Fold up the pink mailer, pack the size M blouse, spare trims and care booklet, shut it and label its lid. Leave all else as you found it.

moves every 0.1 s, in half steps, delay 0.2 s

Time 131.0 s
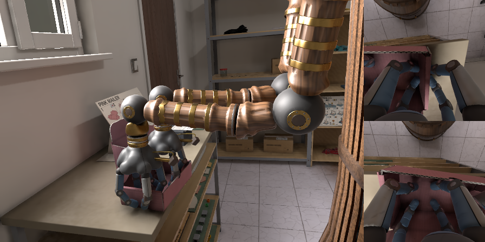C514 R478605471495600501414496449051t500465678i536499679m500536679r464500679e585536476 L462606436495600498539500408029t500522674i527499675m502474676r479501674e563536401

Rt500495503 Lt500495497m497514493r510499495
Lt500495497i486503493m498514492
Lm498513493r510499494
Ri501501502 Lt500493497i485502492m498514493r512499493
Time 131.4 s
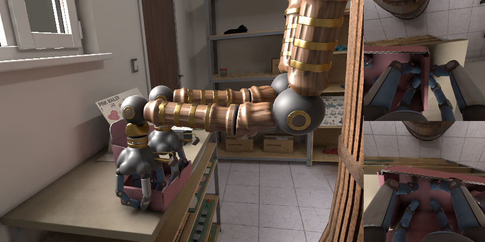C514 R478605471495600501414496449051t500465678i536499679m500536679r464500679e585536476 L462606436495600497539500408022t500519673i522500674m501478674r483501672e563536401

Lt500493497r513499493
Rt500494502 Lt500493497i487502493m498512495r513499493
Lt500493497i486502493m498512494r514499493
Ri502502501 L498500494t500492496i485503492m497513493r514499491
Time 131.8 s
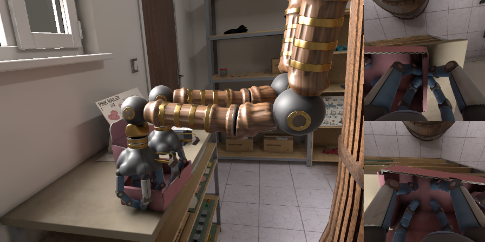C514 R478605471495600501414496449051t500465679i535499679m500536679r464500679e585536476 L462606436494600497539500408014t500516672i518500672m501483673r486501671e563536400

L497500492t500492495i484503490m497514491r515499490
L497500490t500491495i483503489m497515491r515499490
Ri502503501 L497500488t500491494i482503488m496516490
L495498486t500494496i486504492m496511494r511498493
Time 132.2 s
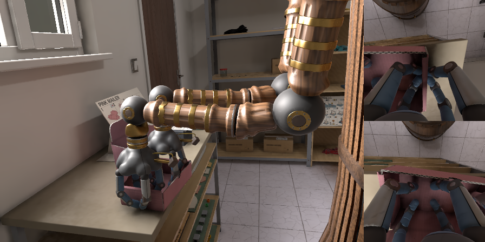C514 R478605471495600500414496449051t500465678i536499679m500536679r464500679e585536476 L461606436495600497539500408012t500515672i518500673m502483673r487502671e563536401

L495498484502500502500t500497498i491503495m497507496r506499496
Rt500493503 L493498485510504505500t500499500i497501499m499502499r502500499
Rt500492503 L489496485518508507500t500501500i500501500m500500499r499500500
L489496485513508509500t500502500i500501499m499499499r498500500
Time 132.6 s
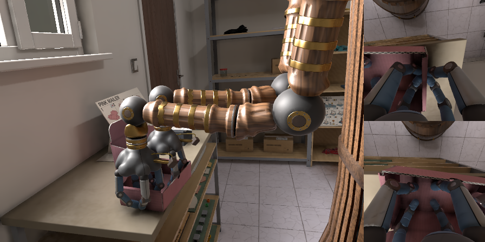C514 R478605471495600500414495449050t500466678i536500679m500536679r464500679e586537476 L461606435494600499538502408013t500515672i519499673m502483673r488502671e563537396

Rt500491504 L493496487509506511500t500503500i500501499m498499499r497500500e467508373
L492494493507506511500t500503500i499502498r497500500e458502367
R504512504500500502500i503499502 L492494493507506511500m497500499e464496395
Rt500491504i503498502 L496494496507506511500i497503498e478492424
